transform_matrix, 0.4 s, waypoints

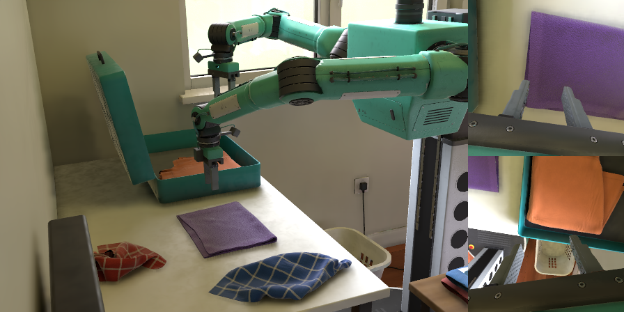R 466 -401 1072, 1 0 -100, 34 -94 0, 67. L 594 -178 870, -1 1 -100, -2 100 1, 47. Base. Camera 1011 1218 1460, -31 -89 -33, -94 35 -4
right matrix: 0.942 0.335 0.013 0.466 0.335 -0.942 0.005 -0.401 0.014 0.000 -1.000 1.072; gripper: 0.067
left matrix: -1.000 -0.018 -0.007 0.594 -0.018 1.000 0.007 -0.178 0.007 0.007 -1.000 0.870; gripper: 0.047
base: 0.000 0.000 0.000

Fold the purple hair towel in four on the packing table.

left matrix: -1.000 -0.026 -0.007 0.592 -0.027 0.995 0.099 -0.203 0.004 0.100 -0.995 0.779; gripper: 0.051
